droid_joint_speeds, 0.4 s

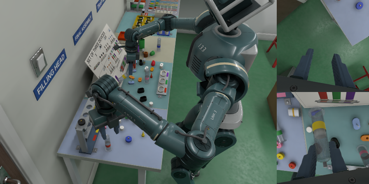R joints 65 40 -68 104 -103 89 49, 451 -132 162, 1 19 -98, 17 -97 -18, 24. L joints 99 75 -81 99 95 -107 -24, 418 418 325, 0 1 -100, -76 -65 -1, 36. Torso joints 451. Base. Camera 243 897 991, 11 -72 -69, -99 -16 0

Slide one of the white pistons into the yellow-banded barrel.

[-0.05, -0.20, -0.29, -0.20, -0.37, 0.09, 0.07, 0.83, 0.00, 0.00, 0.00, 0.00, 0.00, 0.00, 0.00, 0.67, 0.000, 0.000, 0.000, 0.000]
